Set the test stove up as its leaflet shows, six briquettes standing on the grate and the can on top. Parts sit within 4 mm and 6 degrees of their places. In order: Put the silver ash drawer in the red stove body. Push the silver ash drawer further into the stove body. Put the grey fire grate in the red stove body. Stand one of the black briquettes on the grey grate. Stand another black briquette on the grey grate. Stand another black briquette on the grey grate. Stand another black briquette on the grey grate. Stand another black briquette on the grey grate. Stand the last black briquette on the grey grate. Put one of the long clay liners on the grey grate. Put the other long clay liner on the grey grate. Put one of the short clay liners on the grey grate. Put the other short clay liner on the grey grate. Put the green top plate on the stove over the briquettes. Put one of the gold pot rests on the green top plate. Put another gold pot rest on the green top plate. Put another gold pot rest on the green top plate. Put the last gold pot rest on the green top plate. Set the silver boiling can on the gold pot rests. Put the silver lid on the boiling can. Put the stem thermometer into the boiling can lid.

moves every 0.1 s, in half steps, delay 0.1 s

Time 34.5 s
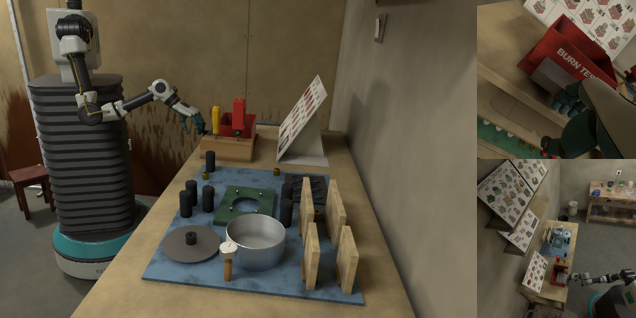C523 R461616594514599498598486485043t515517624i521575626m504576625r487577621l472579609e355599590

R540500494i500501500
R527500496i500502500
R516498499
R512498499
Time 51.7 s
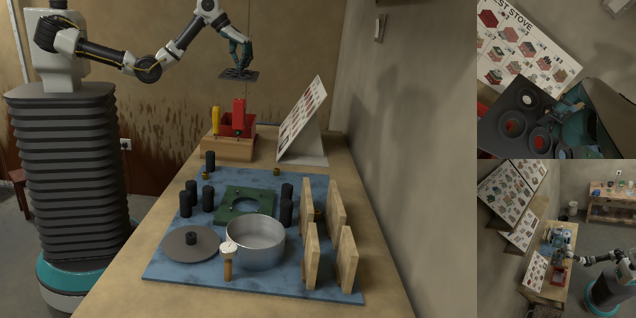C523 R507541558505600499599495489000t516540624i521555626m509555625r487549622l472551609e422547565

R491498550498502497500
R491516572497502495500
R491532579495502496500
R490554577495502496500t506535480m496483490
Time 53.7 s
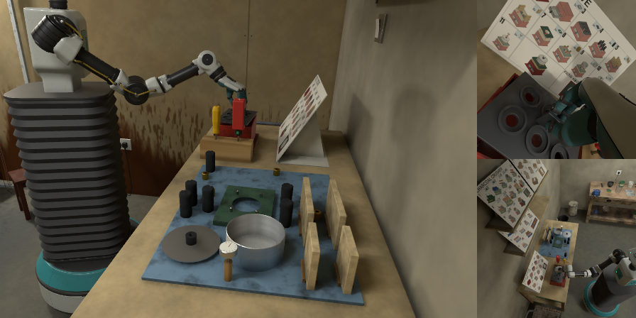C523 R505588587510599495598490486000t517540624i522555626m504554624r487549622l472551609e402571584

R497490502499492498500t502535481m501489495
R496492501499490498500
R496490501499490498500
R497492502498490501500
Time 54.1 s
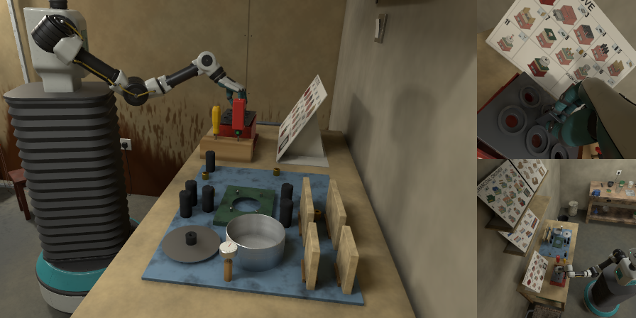C523 R505589587511599494599489492000t517540624i522555626m504554625r487549622l472551609e402572583

R497492502498490501500
R497494502500492500500
R497496502499494498500
R497500502
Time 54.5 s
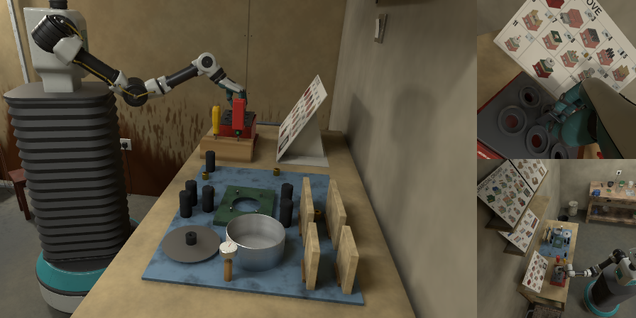C523 R505589587511599494599489498000t517540624i522555626m504554625r487549622l472551609e402573582

R497504502
R497500502
hold
hold
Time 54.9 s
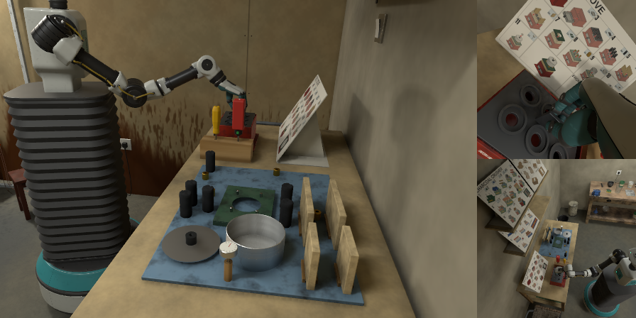C523 R505592587511599494599489499000t517540624i522555626m504554625r487549622l472551609e401574582

R496478501
R496470501t501535481m500488494
R497464502
R497470502
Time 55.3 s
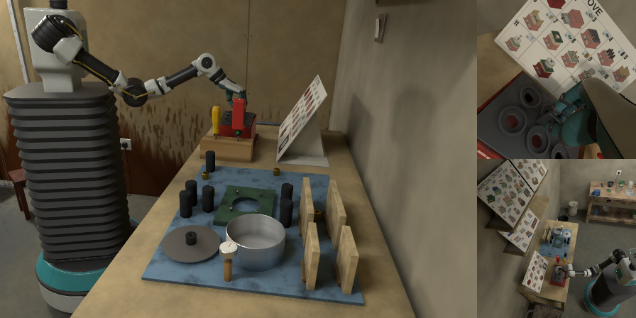C523 R505589587511599494599489499000t516540624i522555626m503554625r487549622l472551609e402573582

R497478502
hold
R498488501
hold
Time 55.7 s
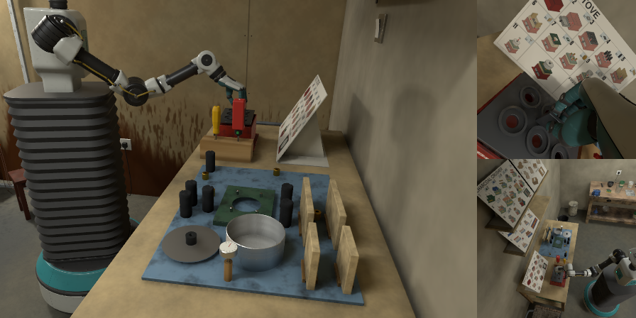C523 R505587587511599494599489499000t516540624i522555626m502554625r487549622l472551609e402572582

hold
R497494502497502499500
R497500502494502499500
R497504502496502498500
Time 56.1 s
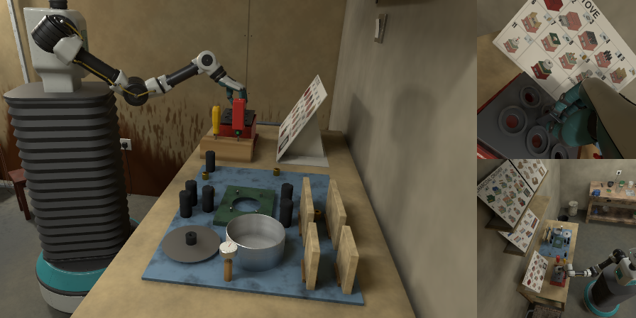C523 R505588587511599493599489498000t516540624i522555626m502553625r487549622l472551609e402572583

R497504502
R497502502
R497500502
R497496502t501535480m503489493
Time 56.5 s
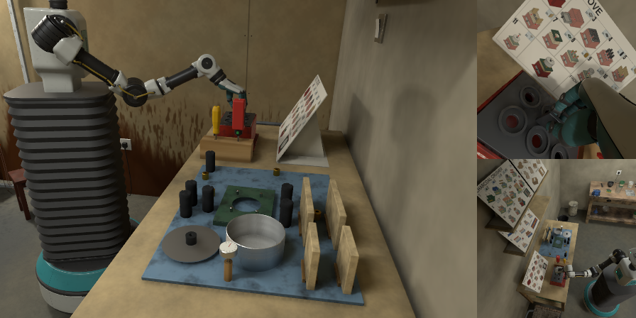C523 R505591587512599492599488498000t516540624i522555626m502553625r487549622l472551609e401573583

R497492502
hold
hold
R496506501
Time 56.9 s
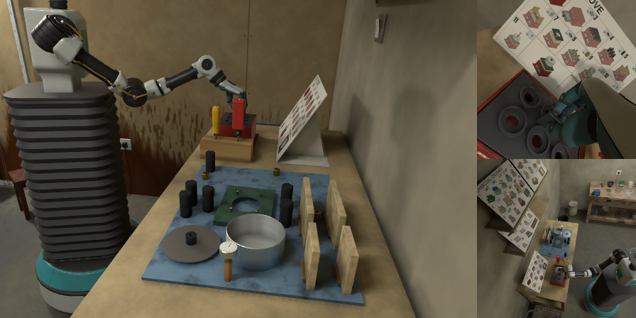C523 R505592587512599492599488498000t516540624i522555626m504554625r487549622l472551609e401573583

R496524501498500501500t500534481i497474486
R496540501
R497538502
R497526502
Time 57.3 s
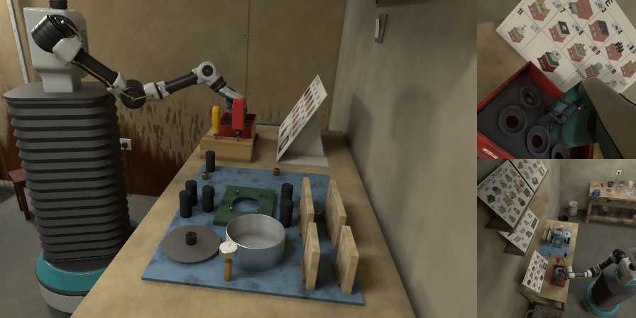C523 R505599587511599491599489498000t516540624i522555626m504554625r487549622l472551609e400575582

R496512501
R496502501
R497500502
hold
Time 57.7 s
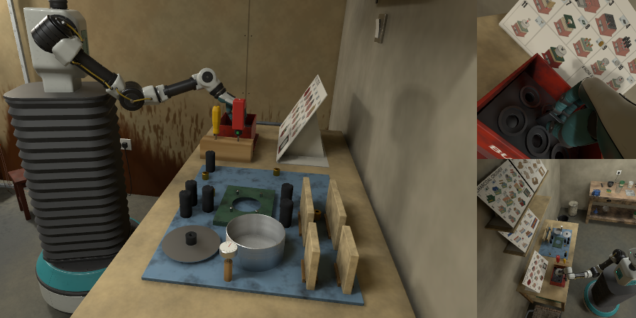C523 R505604587511599491599489498000t516540624i521555626m504554625r487549622l472551609e398577582

hold
R498502501t499527487i498480490m501491495
Rt499510497i499493498m500497499
Rt500499500i500501500m500501500r500501500l500501500
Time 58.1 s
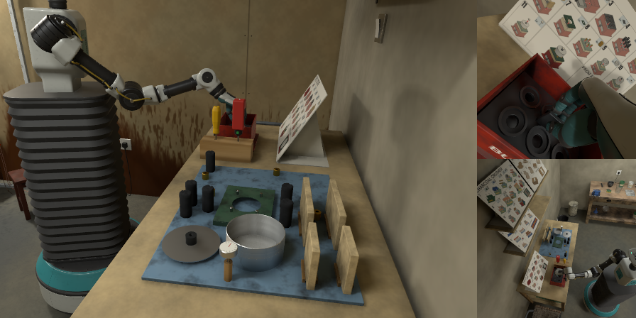C523 R505604587512599491599488498000t516540624i521555626m504554624r487549622l472551609e399577581

Rt500497500i500503500m500503500r500504500l500504500
Rt500496500i500505500m500505500r500505500l499506500
Rt499492500i500509499m500509500r500513500l499510500
Rt499492500i500507500m500507501l501508500
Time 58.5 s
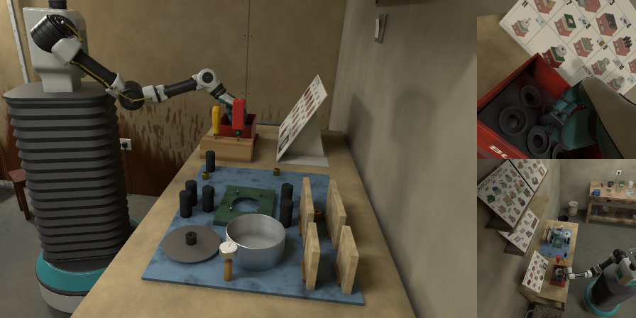C523 R505605587511599491599489498008t516536624i521559626m504558625r487553622l472555609e399576581

Rt499495500i500503500r500509500l500509500
Rt500499500l501506500
hold
R497492502
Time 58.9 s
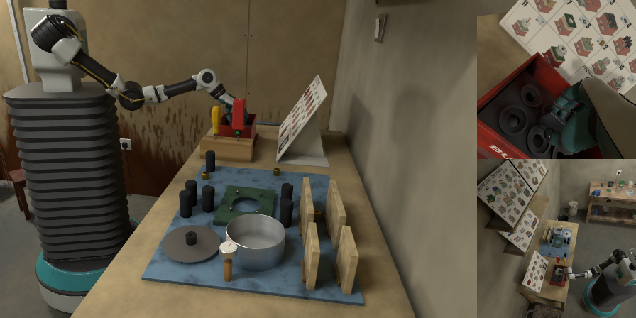C523 R505605587511599491599489498019t515530624i521564626m504564626r487564622l473565609e399577581

R497480502
R498466501
R498456501
R497454502
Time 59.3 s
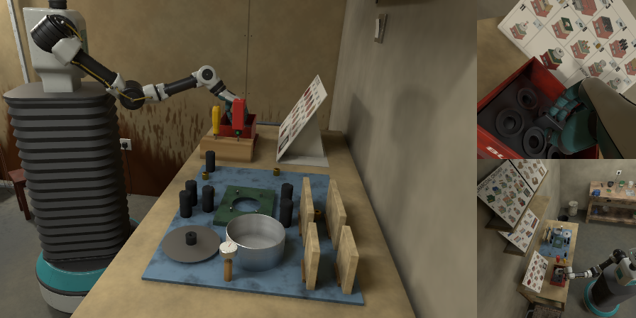C523 R505600587511599491599489498018t515530624i521563626m504564626r487564622l473566609e399576582

R497462502
R498472501
R498482501
hold
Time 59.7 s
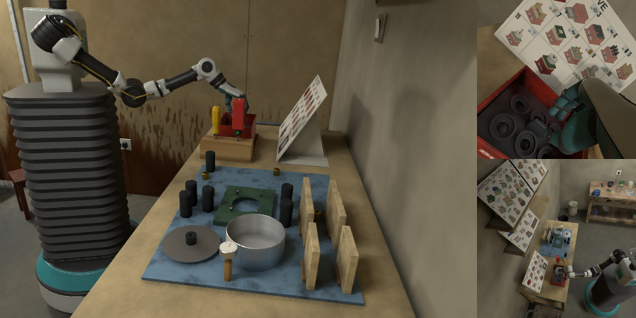C523 R505594587511599491599489498018t515530624i521563626m504564626r487564622l473566609e401574582

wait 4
R497498502
hold
hold
hold
Rt500499500i500502500
Rt499490502i500512502m500507501r501495497l500499500
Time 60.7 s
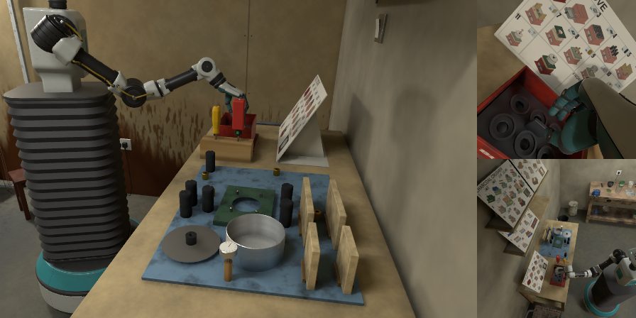C523 R505594587511599491599489498018t515530624i521563626m504564626r487564622l473566609e401574583

Rt499475502i501525502m500521502r502482484l503487495
Rt500465500i502536499m501531502r503475464l507474478
Rt501467497i502528497m502534499r502481455l506474460
Ri502519496m502524497r501495465l503487459
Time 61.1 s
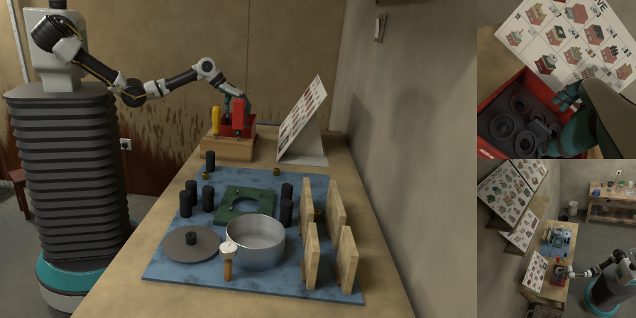C523 R505594587511599491599489498073t515502626i523594627m505588628r489541596l478546596e401574583

Rl500497475
Rr500500494
Rr500500498l500500498
R497484499500502500500t500511501i500484501m500487500r500500496l500501497
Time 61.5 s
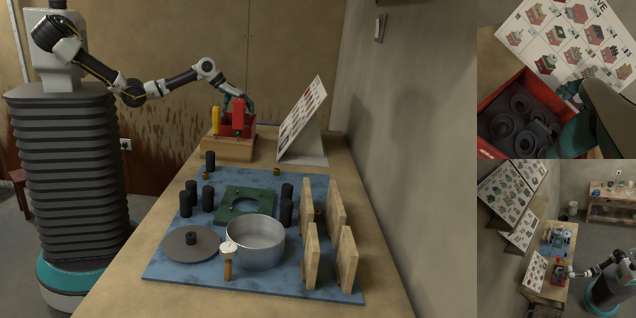C523 R505594587511599491599489498096t515488623i524606624m506606625r490540570l479538563e401574583

R495464496500506500500
R488440486500510500500t500514500i500486500m500487500
R477422474500516500500t500512500i500488500m500488500
R467414459503526501500t500513500i500487500m500488500
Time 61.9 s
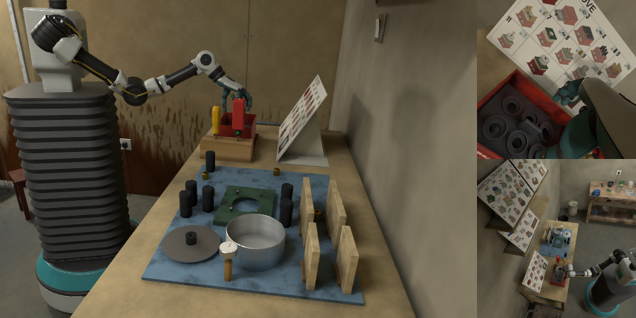C523 R503585584510599491599489492074t515502624i524589625m506592625r490540566l479539560e402572583

R458416446504532502500t500514500i500488500m500488500
R452424431502536503500i500495500m500494500
R450434423502538503500t500503500i500498500m500495500
R450448413502536503500t500502500m500496500
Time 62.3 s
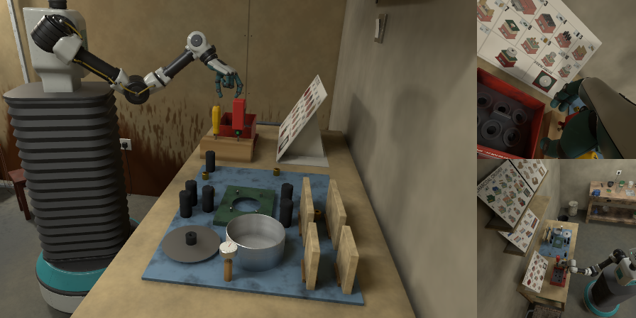C523 R495569572507599491594490469047t515516624i524577625m506580625r490540566l479539560e404571582

R453460406503530505500t500507499i499495499m500495499r500500499l500500499
R457476399505520504500t500502500i500499500m500499500r500500499l501500500
R464492394505510504500t500510499i499495500m500495499l500500499
R471508391505498504500t500497501i500502501m500501501r500500501l500500501
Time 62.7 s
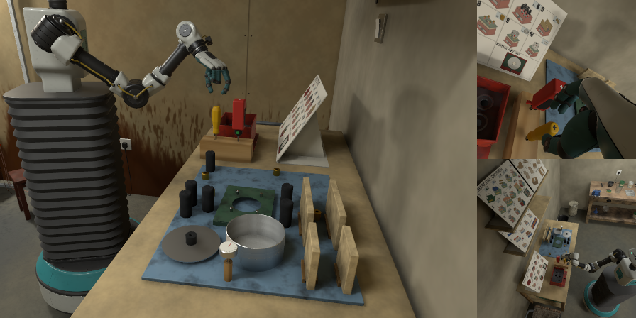C523 R485563551504600494587493451040t515520624i524574625m506576625r490540566l479539559e407572571

R482522393504488502500
R490534398502480503500
R495548401502472503500
R498560409504468502500
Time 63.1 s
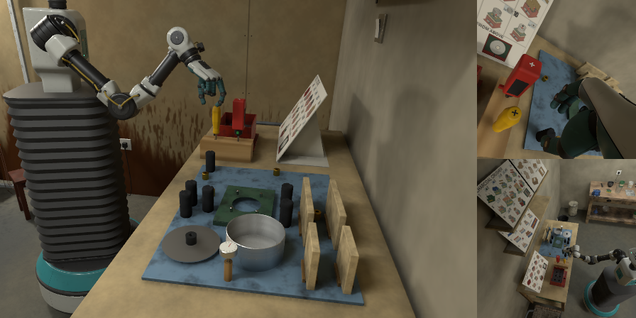C523 R483569529502600497592497461043t515518625i523576626m506576626r490540567l478539560e404577544

R501570420504468502500
R502578433503472501500
R504580449503478501500
R503574466503484501500
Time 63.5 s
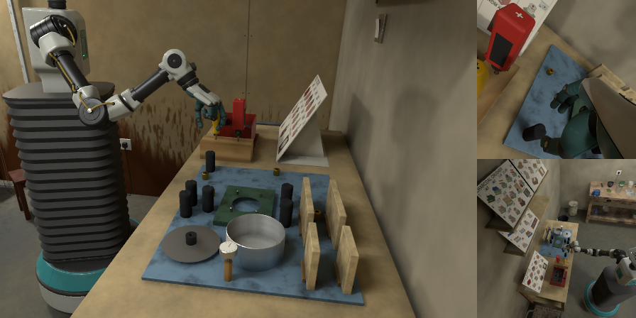C523 R483585512500600499598500482044t515517625i523576626m506576626r490540567l478539560e391577517

R501560480502490499500
R499540491
hold
R498500501
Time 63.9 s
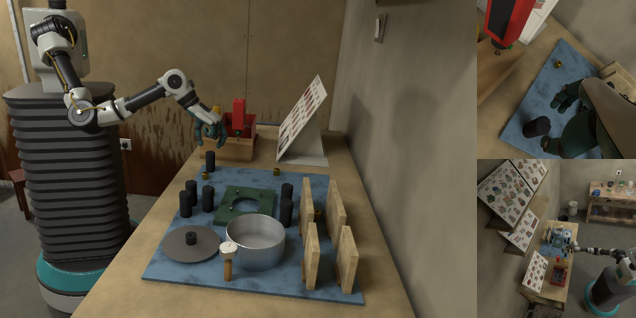C523 R484597508500600500599500488044t515517625i523576626m506576626r490540567l478539560e385578511

hold
hold
R498518504
R498540504500498500500
R497544502
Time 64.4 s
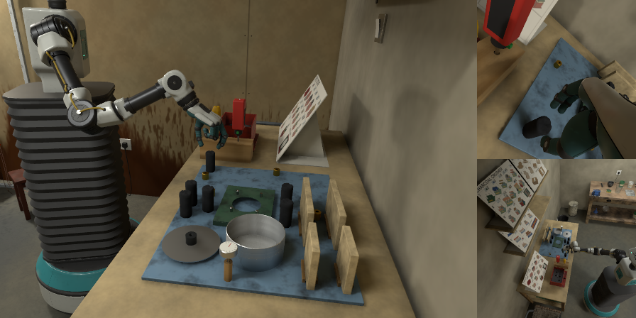C523 R484598508500600500599500488044t515517625i523576626m506576626r490540567l478539560e384579511

R498530501
R498514501
R498502501
hold
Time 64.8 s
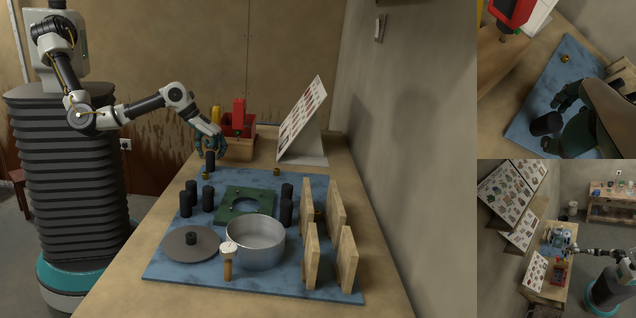C523 R484606508500600500599500489044t515517625i523576626m506576626r490540567l478539560e383581513

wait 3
Rt500506500i500494500m500495500
hold
Rt500506500i500494500m500495500
Rt500506500i500494500m500494500
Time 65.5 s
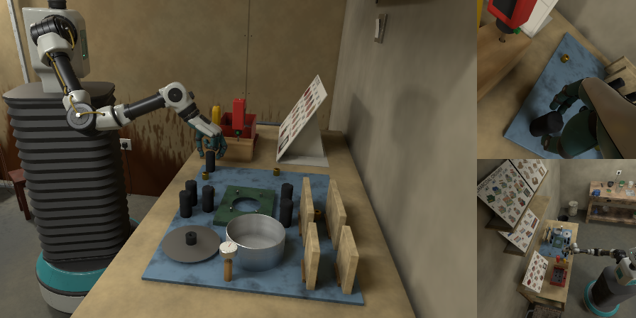C523 R484606508500600500599500489036t515521625i524572626m506573626r490540567l478539560e383581513

Rt500505500i500494500m500495500
Rt500505500i500494500m500494500
Rt500500499i500499500m500494500
Rt500504499i500497499m500499499
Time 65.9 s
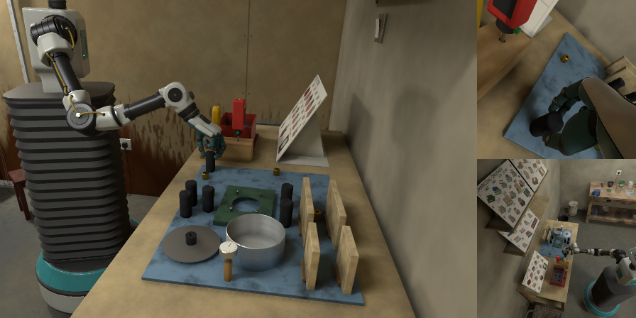C523 R484606508500600500599500489027t515525625i524567626m506567626r490540567l478539560e383581513

Rt500509498i499495499m500498499r500500498l501500499
Rt501513497i499494498m500498498r500500497l501500497
Rt501511498
Rm500496498r500500497l501500497
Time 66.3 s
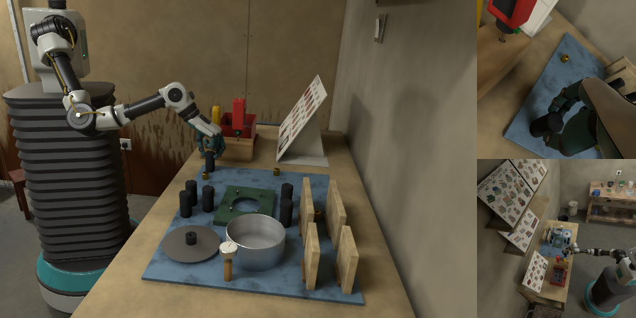C523 R484606508500600500599500489026t515526625i524566626m506567626r490540565l479539559e383581513

R497486502r500500497l501500497
R497468502m500496499
R499444503r500500497l500500498
R499422503r500500497l500500498
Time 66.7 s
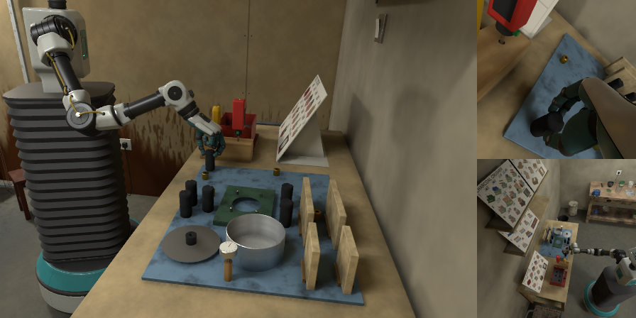C523 R484604508500600500599500489025t515526625i524566626m506566625r490540562l479539555e383580512

R500404507
R500392510
R502386518500498500500r500501498l500501499
R506386527500496500500
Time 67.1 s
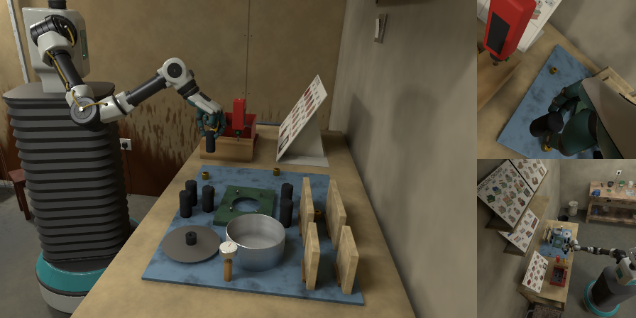C523 R484585509500600500599500488025t515526625i524566626m506566625r490540559l479539553e389575510

R510390539500494500500
R514396549500492500500t502510498r499501499l500501499
R516404559498490501500
R520412571498488501500
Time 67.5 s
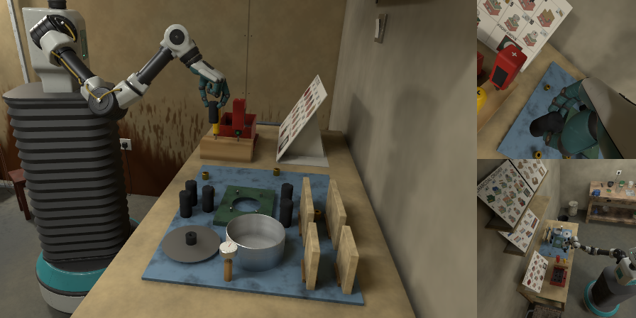C523 R487563516501600500600499493025t515526625i524566626m506566625r490541557l479540552e403567519

R524420581500488500500r500502499l500501499
R526430587500486500500
R527440593500484500500
R529450599500484500500
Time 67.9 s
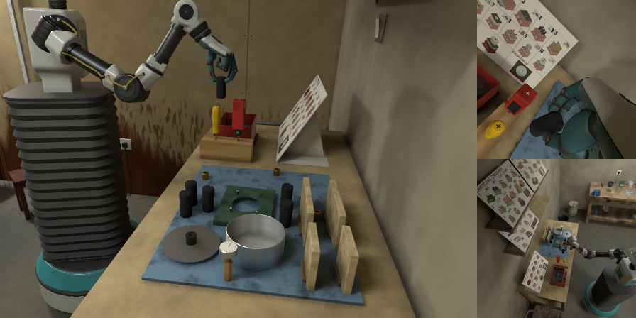C523 R492546532500600500600500502025t515526625i524566626m506566625r490543556l478542551e417558538

R530462603500484500500
R532474607499484498500
R532484607499484498500
R530496608500482500500
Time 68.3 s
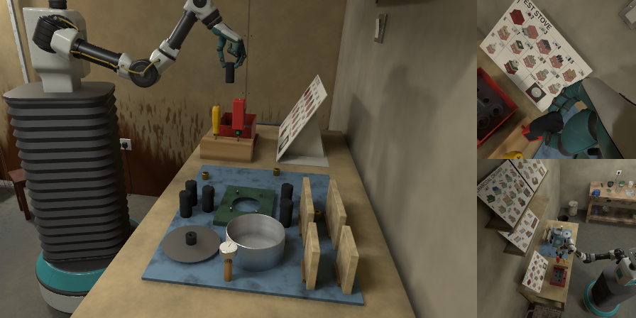C523 R499539554500600500599500514025t515526625i524566626m506566625r490543556l478542551e423548556

R532508607502482499500
R531520605501484497500t501511498i499494499
R530534601499486498500t501512497i499493498m500496498
R528550594500486500500t501513497m500495498
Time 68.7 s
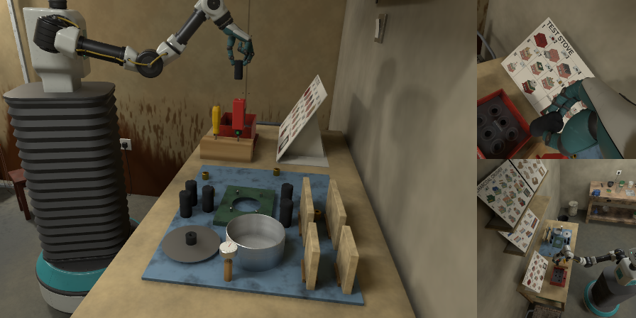C523 R506541576500600500597500526025t515526625i524566626m506566625r490543556l478542551e423542570

R524566581502486499500i499492498
R518580565501488497500
R512594550501492497500
R506600530
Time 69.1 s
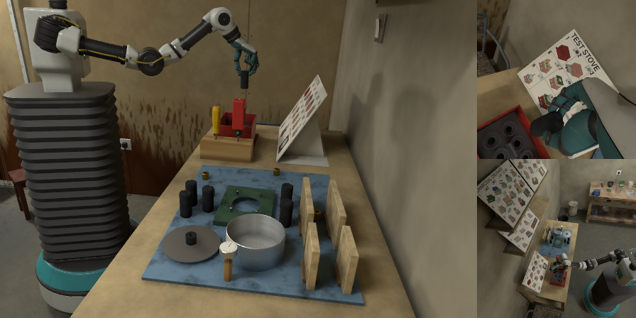C523 R512555594500600499593501536025t515526625i524566626m506566625r490543556l478542551e420543579

R501602516500498500500
R499590506
R498568501
R497550499
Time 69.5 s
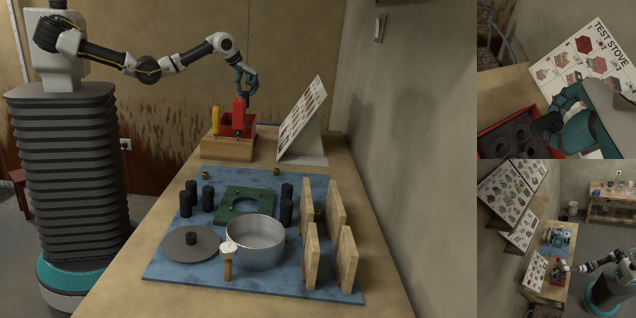C523 R513576598500600499593501538025t515526625i524566626m506566625r490543556l478542551e417552580

R497526502
R497508502
hold
hold
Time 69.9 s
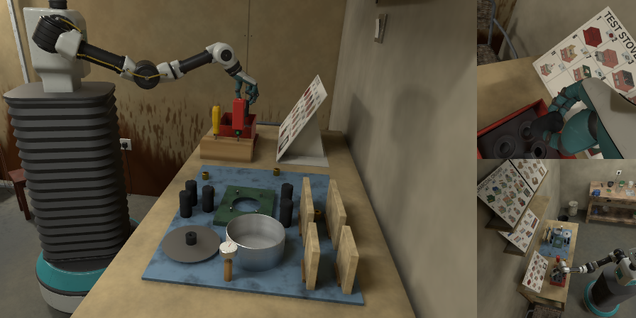C523 R513583598500600499593500538025t515526625i524566626m506566625r490543556l478542551e415555579

hold
R497506499503500501500
R497518499
R499526498503500501500
R500524500503500501500
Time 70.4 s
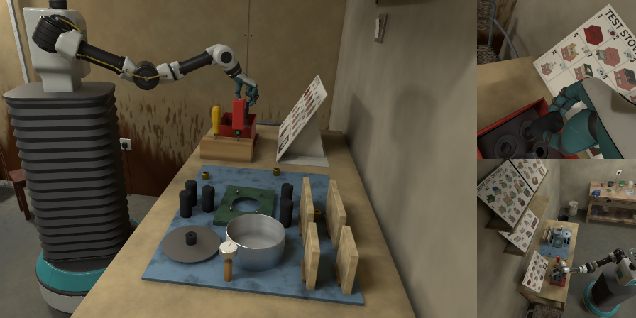C523 R513586598499600501593500538025t515526625i524566626m506566625r490543556l478542551e415556579

R498526501
R497530502
R497524502
R497516502
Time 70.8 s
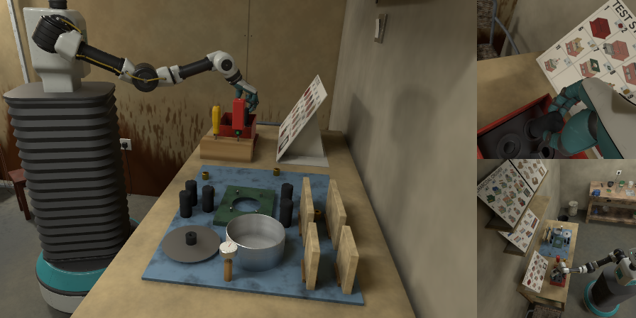C523 R514592598499600502593500538025t515526625i524566626m506566625r490543556l478542551e415558578

R497508502
R497506502
hold
hold
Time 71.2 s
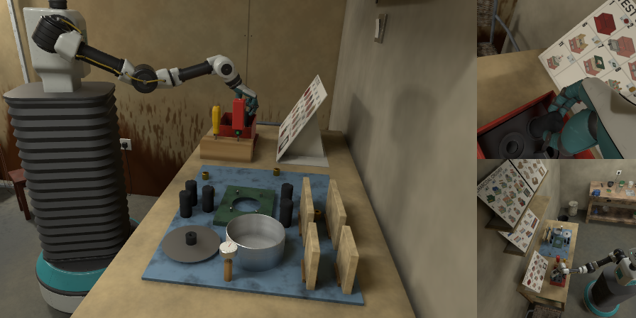C523 R514596598499600502593500538025t515526625i524566626m506566625r490543556l478542551e414559578

R498498501t501510498i499494499m500496499
Rt500503500i500498500m500499500
Rt500499500i500501500m500501500
Rt500497500i500503500m500503500
Rt500495500i500505500m500505500
Rt500494499i500509499m500508500r500499502l501498502
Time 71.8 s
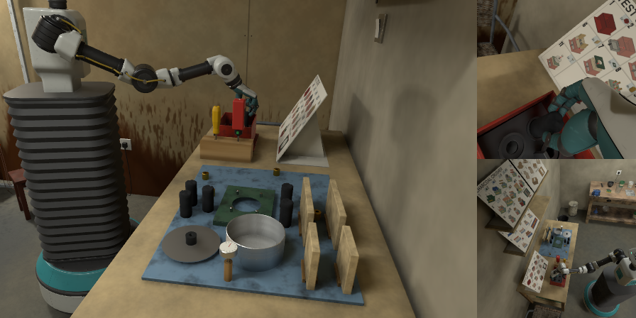C523 R514596598499600502593500538028t515524625i524567626m506567625r490543556l478542551e414558578

Rt500496499i500506499m500505500r500498506l500499503
R497494502500500500500t500499500i500503500r500499504l501498506
R497492502r500499503l500500504
R497472502r500500502l500500502
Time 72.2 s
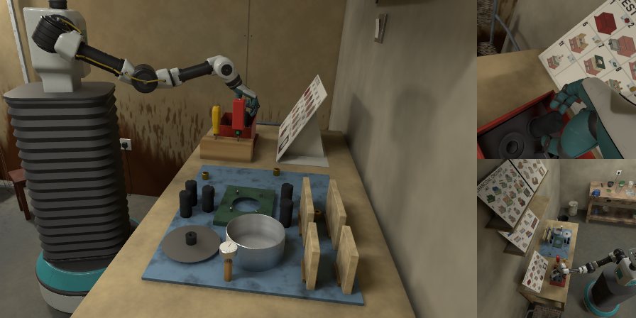C523 R514596598499600502593500538040t515519624i524575625m506574625r490541561l478540554e414558578

R497448499l500500502
R495424489r500500502
R490410475500502500500r500500502
R485404457r500500502l500500501
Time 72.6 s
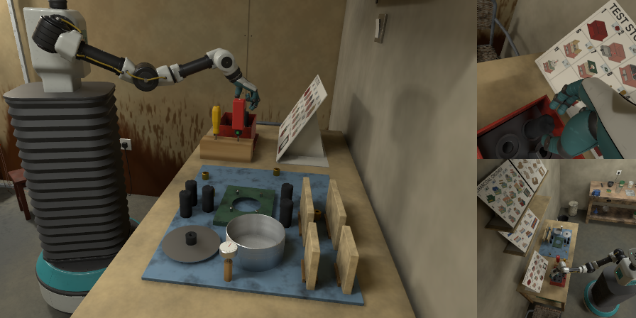C523 R513587597499600502593500538039t515520625i524574626m506574625r490541563l478540558e415556578

R480408439500502500500r500500502
R477420424498504501500l501500501
R474428413498504501500
R474438409498504501500r500499501
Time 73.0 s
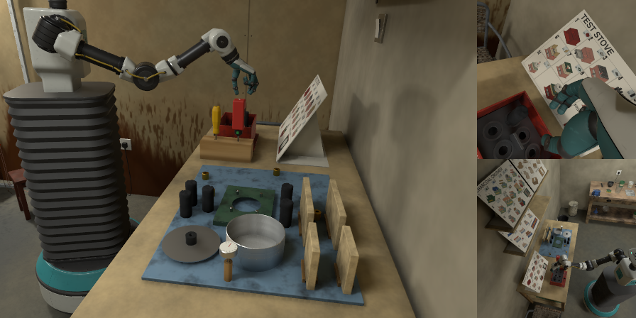C523 R510568584500600502594500535039t515520625i524574626m506574625r490541565l478540559e418555572

R472446406501504502500l500499501
R470454399501506502500
R469460398
R469466395498504501500
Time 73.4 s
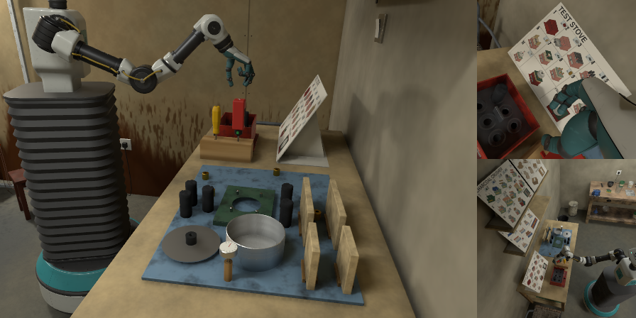C523 R505557564500600502595500532039t515520625i524574626m506574625r490540566l479539560e419556558

R469472395498506501500
R469480395500506500500
R467486392500506500500
R469494391500506500500
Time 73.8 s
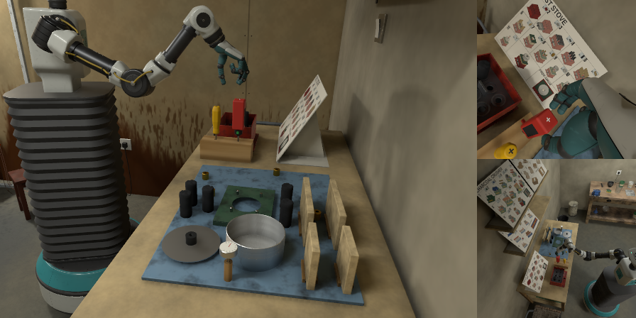C523 R499552541499600501596500529039t515520625i524574626m506574625r490540566l479539560e418556540

R468498393
R468506393500504500500
R468510393499506498500
R468516393499506498500
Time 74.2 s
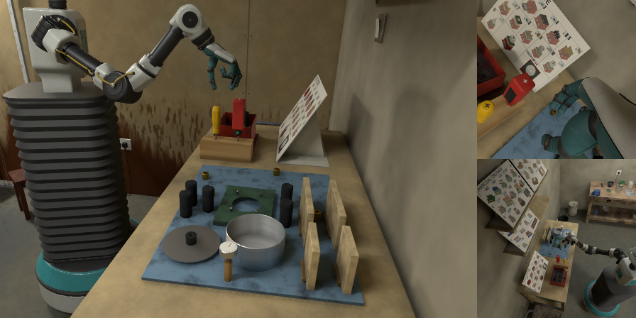C523 R492552517499600501597500525039t515520625i524574626m506574625r490540566l479539560e411556519

R469522395500506500500
R470530397500506500500
R471536401
R470544404499504498500
